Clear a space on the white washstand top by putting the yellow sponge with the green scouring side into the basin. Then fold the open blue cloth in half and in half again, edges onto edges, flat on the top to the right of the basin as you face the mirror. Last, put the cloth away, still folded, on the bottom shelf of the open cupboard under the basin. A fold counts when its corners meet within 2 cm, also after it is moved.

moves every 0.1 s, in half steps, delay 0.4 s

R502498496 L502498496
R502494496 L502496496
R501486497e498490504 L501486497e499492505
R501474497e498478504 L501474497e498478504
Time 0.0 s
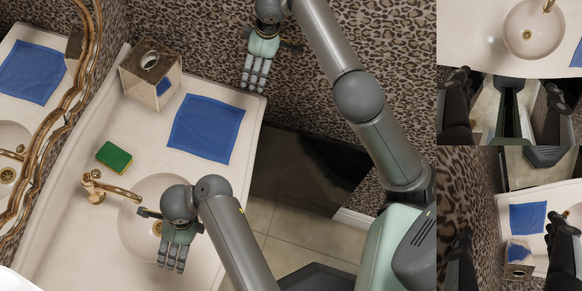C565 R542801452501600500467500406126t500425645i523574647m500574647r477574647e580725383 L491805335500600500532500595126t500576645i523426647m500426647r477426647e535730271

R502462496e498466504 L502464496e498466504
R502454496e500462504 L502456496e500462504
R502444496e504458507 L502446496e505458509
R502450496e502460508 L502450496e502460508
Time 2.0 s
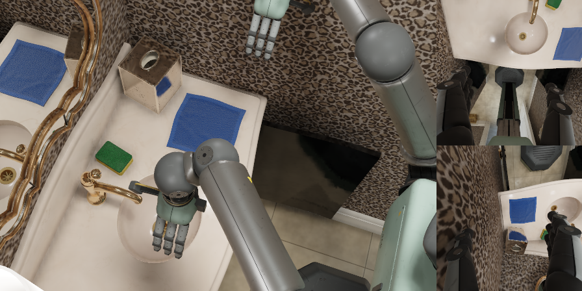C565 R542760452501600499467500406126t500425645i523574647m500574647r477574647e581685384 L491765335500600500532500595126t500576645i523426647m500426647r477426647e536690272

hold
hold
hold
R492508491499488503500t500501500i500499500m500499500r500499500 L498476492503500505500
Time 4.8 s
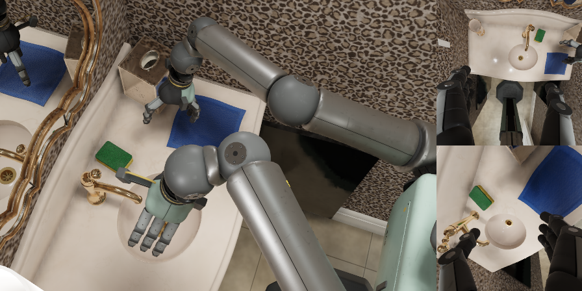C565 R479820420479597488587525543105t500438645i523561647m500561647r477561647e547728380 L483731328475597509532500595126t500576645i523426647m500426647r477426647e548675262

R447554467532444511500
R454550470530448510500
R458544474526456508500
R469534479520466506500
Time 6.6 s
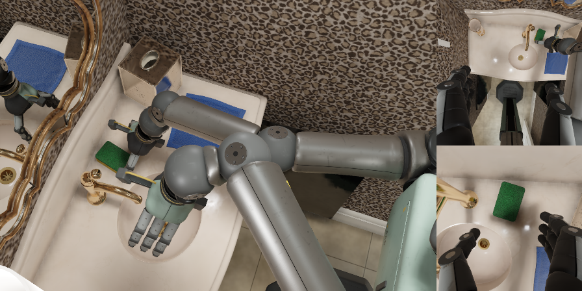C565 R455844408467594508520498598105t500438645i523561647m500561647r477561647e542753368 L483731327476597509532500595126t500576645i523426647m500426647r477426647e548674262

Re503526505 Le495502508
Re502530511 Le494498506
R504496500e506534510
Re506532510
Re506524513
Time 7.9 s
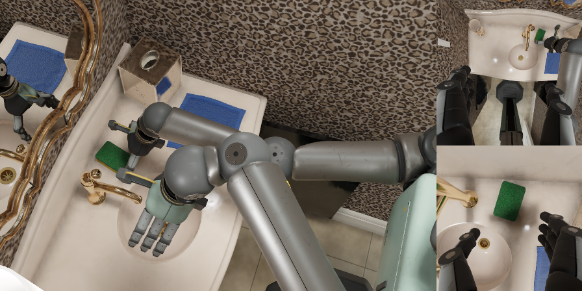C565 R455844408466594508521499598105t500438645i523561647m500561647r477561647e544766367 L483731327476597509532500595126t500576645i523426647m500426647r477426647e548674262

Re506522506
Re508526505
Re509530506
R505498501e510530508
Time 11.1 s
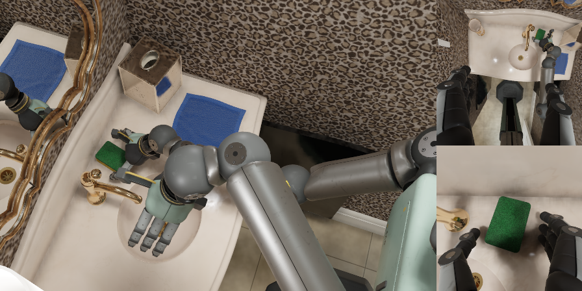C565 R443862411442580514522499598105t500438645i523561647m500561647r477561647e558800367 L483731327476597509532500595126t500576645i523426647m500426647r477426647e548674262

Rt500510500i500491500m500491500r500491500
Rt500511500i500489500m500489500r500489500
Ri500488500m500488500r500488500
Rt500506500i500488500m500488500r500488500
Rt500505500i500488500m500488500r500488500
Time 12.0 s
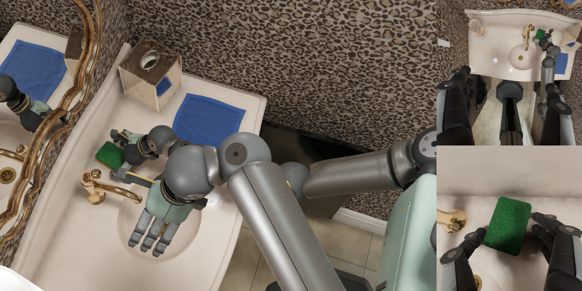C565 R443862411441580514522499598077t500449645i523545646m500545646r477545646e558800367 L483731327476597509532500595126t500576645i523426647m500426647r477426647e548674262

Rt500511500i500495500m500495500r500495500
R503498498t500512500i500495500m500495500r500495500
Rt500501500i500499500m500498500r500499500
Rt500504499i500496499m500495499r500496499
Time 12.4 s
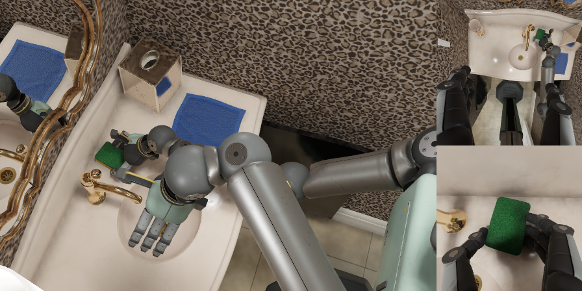C565 R443862411441580514522499598060t500455645i523533647m500533647r477531647e558800367 L483731327476597509532500595126t500576645i523426647m500426647r477426647e548674262

Rt500507499i500493499m500493499r500494499
Rt500510499m500492499r500493499
Ri500494499m500493499
Rt500509499i500495499m500493499r500494499
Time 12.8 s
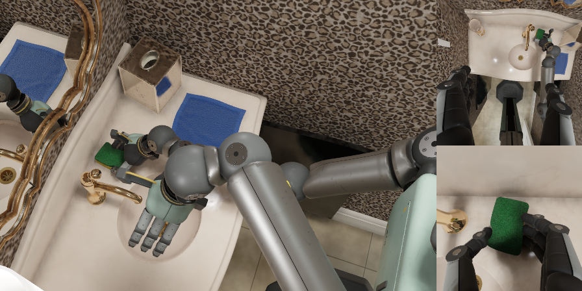C565 R443862411441580514522499598054t500459645i523529647m500531647r477528647e558800367 L483731327476597509532500595126t500576645i523426647m500426647r477426647e548674262

Rt500509499i500495499r500494499
Ri500495499m500493499
Rt500508499i500495499r500494499
R503498501t500508499i500495499m500493499e503500517
Rt500508499i500495499e509508527
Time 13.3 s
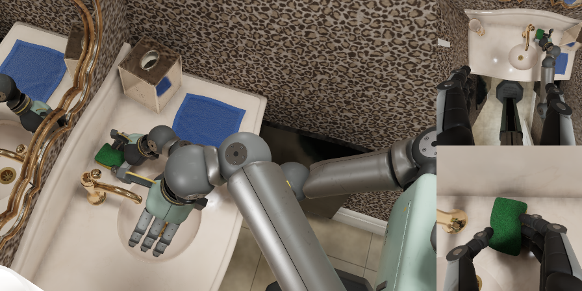C565 R443862411441580514522499598044t500464645i523524646m500526647r477524646e558800367 L483731327476597509532500595126t500576645i523426647m500426647r477426647e548674262

Rt500508499r500495499e511512530
Rt500509499m500494499r500495499e510510532
Ri500496500e509506534
Rr500495499e507502535
R507486500i500495499m500494498r500494499
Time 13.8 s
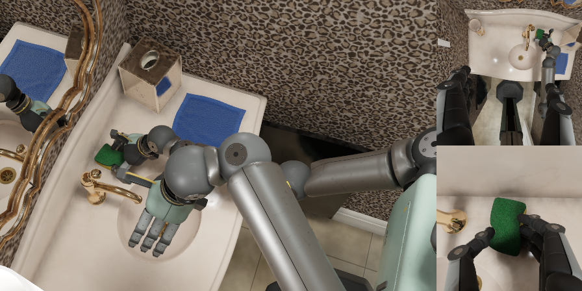C565 R443862411441580514522499598041t500465645i523522646m500524647r477522646e561802370 L483731327476597509532500595126t500576645i523426647m500426647r477426647e548674262

R511466498t500508498m500493498
R522456487501496497500e516518500
R544458473505486492500t500508498m500494499
R570474457508476486500r500495499
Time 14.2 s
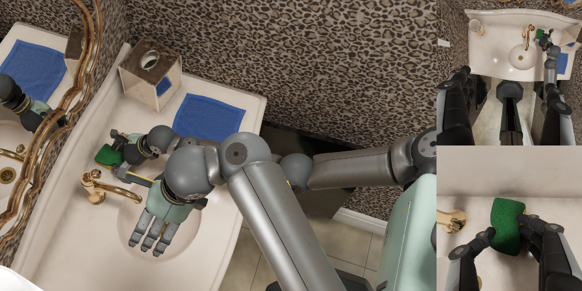C565 R443862411441580514522499598039t500467645i523521646m500523647r477521646e564805376 L483731327476597509532500595126t500576645i523426647m500426647r477426647e548674262

R586486441509468480500t500508499i500497500
R595496433509464476500
R598500431509462476500i500497500r500494499
R599502428507460477500m500494499
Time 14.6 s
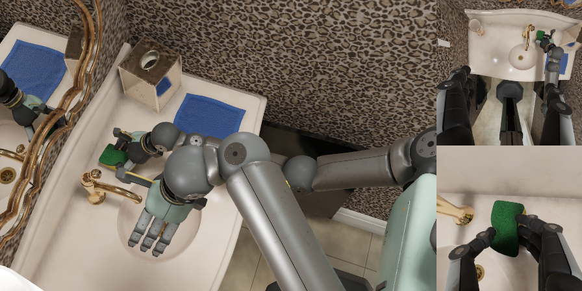C565 R450854406444582512515496599036t500468644i523519646m500522647r477520647e571813374 L483731327476597509532500595126t500576645i523426647m500426647r477426647e548674262

R597502429505460478500t500506499m500495499r500495499
R575504419504456479500t500505499i500499500r500496499
R536508405503452477500t500503500m500496499
R501538417501462483500m500497499r500497499
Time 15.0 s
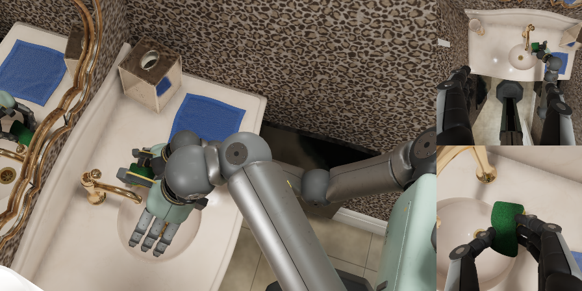C565 R471854392456590504488489599035t500468645i523518646m500521647r477520647e583823368 L483731327476597509532500595126t500576645i523426647m500426647r477426647e548674262

R482578448501480490500t500503500
R480600475500492496500t500503499i500500499
R485598490i500500499r500497499e491494520
R491584496t500504499e492496521
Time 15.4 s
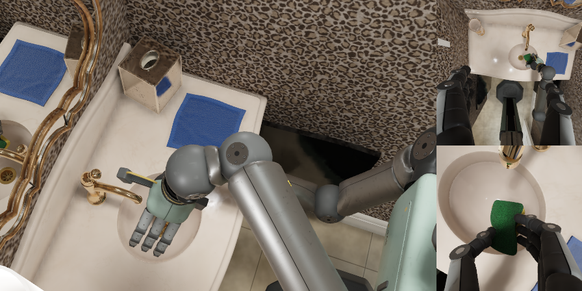C565 R483856373470595495455491589036t500467645i523518646m500521647r477519647e585824360 L483730327475597509532500595126t500576645i523426647m500426647r477426647e548674262

R496566498t500508499i500498500m500495499r500496499
R500550500t500512498i500496499m500493498r500494498
R500538500i500495499r500493498
R500526500t500512498
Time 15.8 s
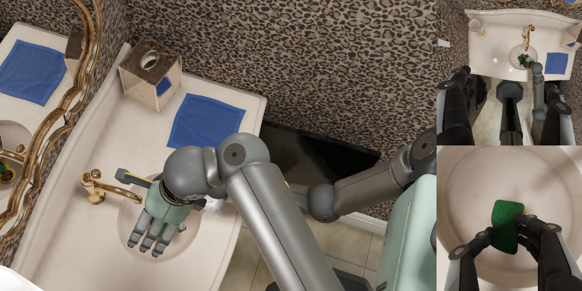C565 R479877368475597494449492586039t500465645i523519646m500522647r477520647e584823364 L483731327476597509532500595126t500576645i523426647m500426647r477426647e548674262

R502510499t500509498r500494498
Rt500506499i500499500m500496499r500496499
Rt500504499
Rt500503499i500500501m500497499r500497499
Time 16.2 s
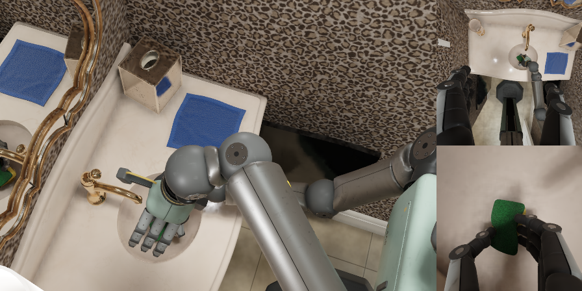C565 R479888368474596493449492586035t500468645i523517646m500520647r477519647e583823365 L483730327475597509532500595126t500576645i523426647m500426647r477426647e548674262

Rt500503499r500497499
R500500500t500503499i500501500
Rt500503500m500497500
R499498498t500505499i500499499m500496499
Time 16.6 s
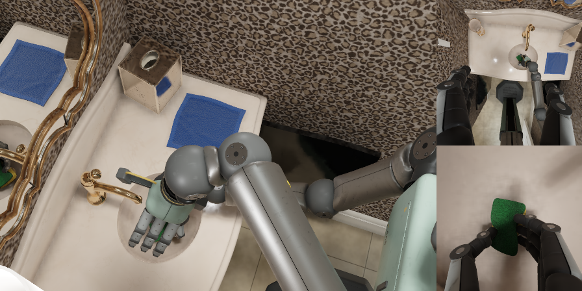C565 R479888368474596493449492586035t500467645i523517646m500520647r477519647e583823365 L483731327476597509532500595126t500576645i523426647m500426647r477426647e548674262

Rt500509499i500496499m500494499r500495499
Rt500512498i500495499m500493498r500494498
Rr500493498
Rt500510498r500494498
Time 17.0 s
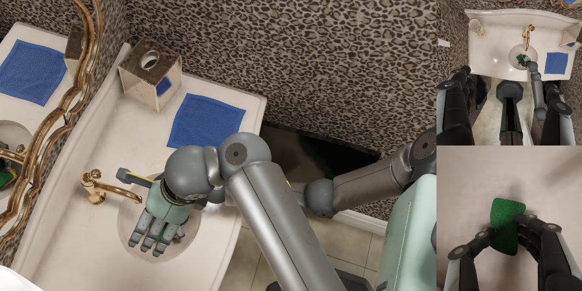C565 R478889368474596493449492586039t500465645i523519647m500522647r477520647e583823365 L483731327476597509532500595126t500576645i523426647m500426647r477426647e548674262

Rt500506499i500499500m500495499r500495499
R503500501m500496499r500497499
Rt500501500i500507501m500503500r500504500
Rt500493500i500518501m500515500r500516500
Rt500488500i500523500m500521499r500522499
Rt500489500i500522499m500519499r500520499
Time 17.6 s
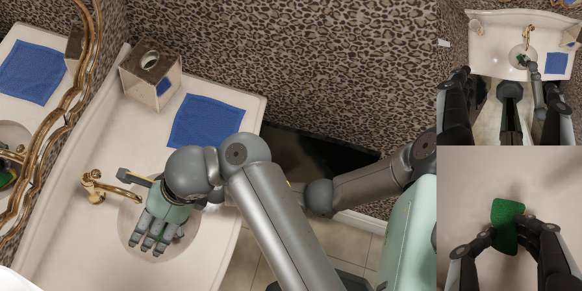C565 R478889368474596493449492586034t500468645i523517646m500520647r477519647e583823365 L483731327476597509532500595126t500576645i523426647m500426647r477426647e548674262

Rt500491499i500517498m500514498r500514498
Ri500508499m500507499r500506499
Rt500499500i500502500m500501500r500501500
R502492499i500498500
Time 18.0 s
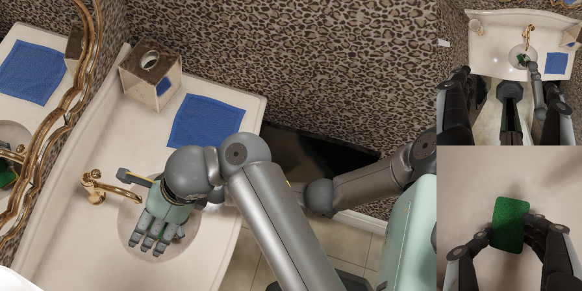C565 R478889368474596493449492586063t500459645i523537647m500539647r477538647e583823365 L483731327476597509532500595126t500576645i523426647m500426647r477426647e548674262

R502474499
R503456501i500498500m500498500
R505436501m500499500
R511422503
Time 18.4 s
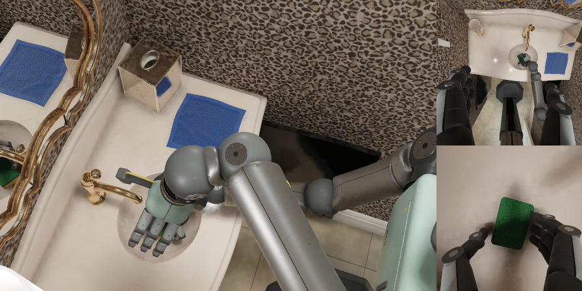C565 R478888368474596494449492586072t500454645i523545646m500545646r477544646e583823365 L483731327476597509532500595126t500576645i523426647m500426647r477426647e548674262

R517406508
R524398520499502498500t500502500i500498500m500498500r500498500
R531410551499514494500t500506500i500494500m500494500r500494500
R539434584497524490500t500509500i500491500m500491500r500491500
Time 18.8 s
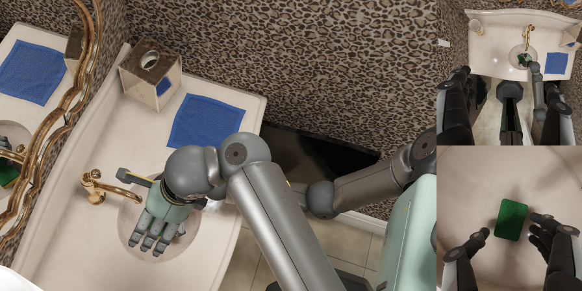C565 R479876368474596493450492586070t500455645i523543646m500543646r477543647e584824363 L483731327476597509532500595126t500576645i523426647m500426647r477426647e548674262

R541456606495530489500t500511500i500489500m500489500r500489500
R541472613495532489500t500512500i500488500m500488500r500488500
R542484615497532488500t500512500i500488500m500488500r500488500
R545488616497532488500t500501500i500499500m500499500r500499500
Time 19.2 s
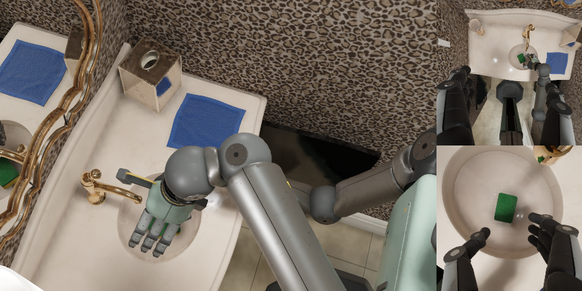C565 R486857379476597494458495590062t500459645i523539646m500539646r477539647e584824362 L483731327476597509532500595126t500576645i523426647m500426647r477426647e548674262

R543492614497532488500t500510498i500495499m500495499r500495499
R541498613500530488500t500502500i500499500m500499500r500498500
R542500615501530490500t500505500i500496500m500495500r500495500
R543500614501532490500t500502500i500499500m500499500r500499500
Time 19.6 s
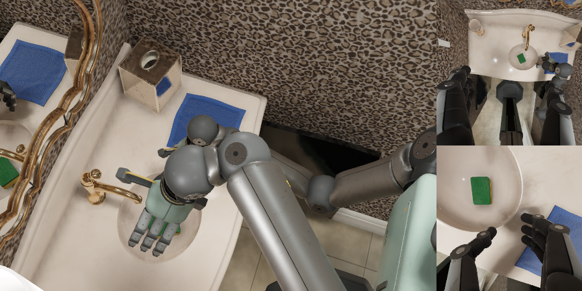C565 R495853404484599496481501598039t500470645i523527646m500527647r477527647e583823370 L483731328476597509532500595126t500576645i523426647m500426647r477426647e548674262

R542498615501532490500t500515495i500493498m500492498r500493498
R541498613501532490500t500501500i500499500m500499500r500499500
R538498601501530490500t500503499i500499500m500498500r500498500
R534498587502524492500t500509498i500495500m500495499r500494499
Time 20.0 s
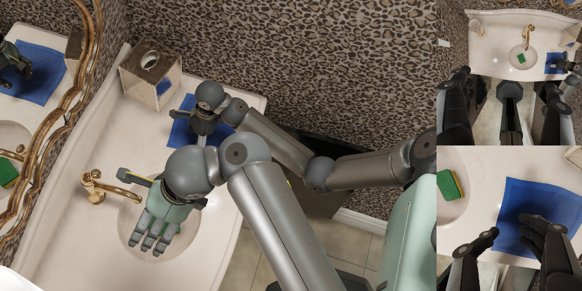C565 R504853429491600498504502600033t500474645i523525646m500525646r477525647e582820383 L483731328476597509532500595126t500576645i523426647m500426647r477426647e548674262

R525498564501518495500t500497502i500500501m500501501r500501501
R515496540502512496500t500496502
R508496516
hold
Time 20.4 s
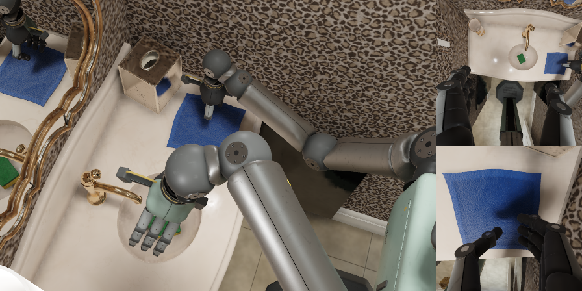C565 R512853452498600499526501596024t500480643i523522646m500522646r477522646e582814397 L483731328475597509532500595126t500576645i523426647m500426647r477426647e548674262

R501498495500500500500
Ri500501500
R501500497
R498512497
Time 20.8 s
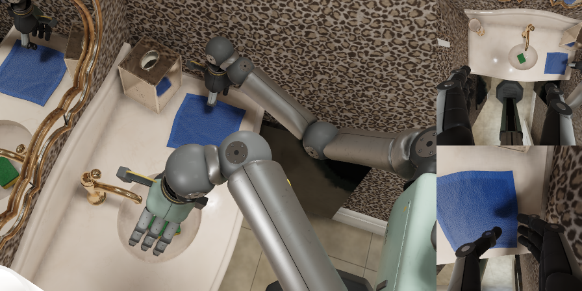C565 R514853458500600500531500595028t500477645i523522646m500523647r477523647e583812401 L483731328476597509532500595126t500576645i523426647m500426647r477426647e548674262

R499524494
R499532494500498500500
R499532494
R499530494
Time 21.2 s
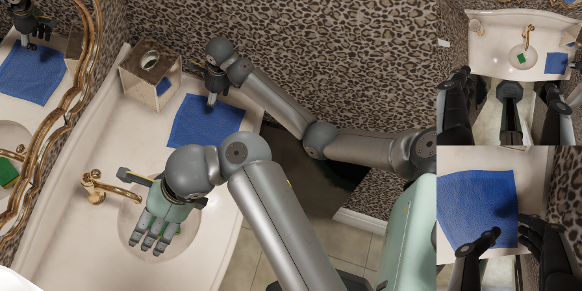C565 R514855458500600500532500595029t500476645i523523647m500523647r477523647e582812401 L483730328476597509532500595126t500576645i523426647m500426647r477426647e548674262

R499526494
R500516496
R502506496
R503502498
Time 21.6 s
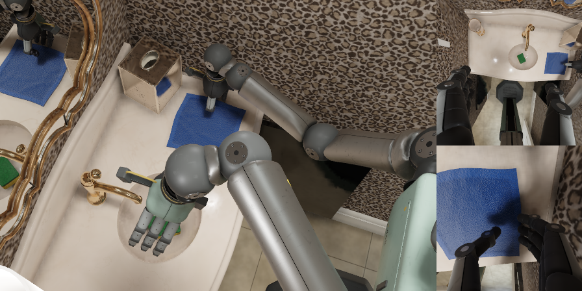C565 R513862457500600500531500595029t500476645i523523647m500523647r477523647e583813400 L483731328476597509532500595126t500576645i523426647m500426647r477426647e548674262

R503502498
R502504496
hold
Rt500499500
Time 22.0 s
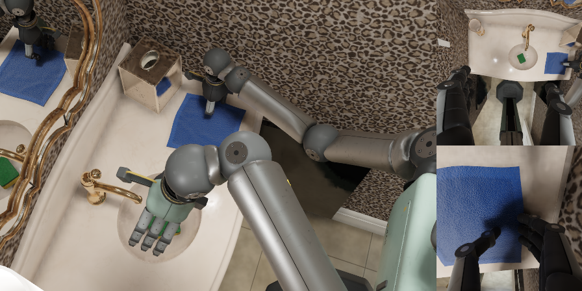C565 R513865457500600500531500595029t500476645i523523646m500523647r477523647e583813400 L483731328476597509532500595126t500576645i523426647m500426647r477426647e548674262

Rt500502500i500498500m500498500r500497500
Rt500505500i500495500m500495500r500494500
hold
R502504499t500505500i500496500m500495500r500495500
Rt500505500i500496500m500495500r500495500
R502502496t500505500i500496500m500495500r500495500
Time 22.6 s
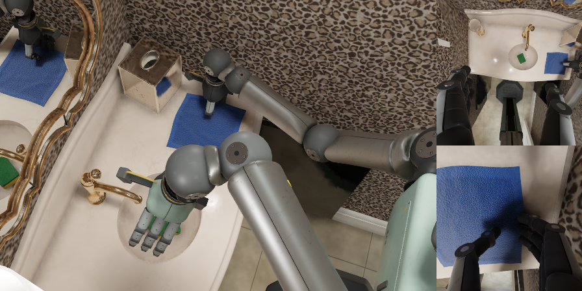C565 R513865457500600500531500595028t500476645i523522646m500522647r477522647e583813400 L483731328476597509532500595126t500576645i523426647m500426647r477426647e548674262

Rt500505500i500496500m500495500r500495500
Rt500505500i500496500m500495500r500495500
R502504496t500505500i500496500m500495500r500495500
Rt500505500i500496500m500495500r500495500
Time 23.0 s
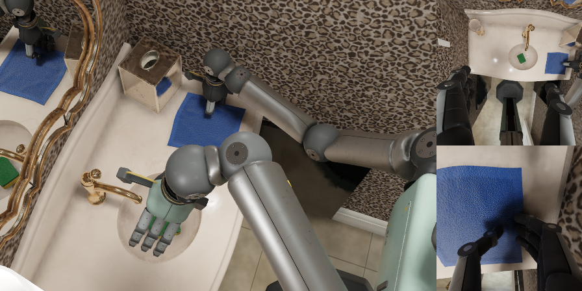C565 R513865457500600500531500595017t500481645i523517646m500516646r477516647e583813400 L483730328475597509532500595126t500576645i523426647m500426647r477426647e548674262

Rt500505500i500496500m500495500r500495500
Rt500506500i500496501m500495500r500495500
Rt500506500i500496501m500495500r500495500
Rt500501499i500495500m500494499r500495500
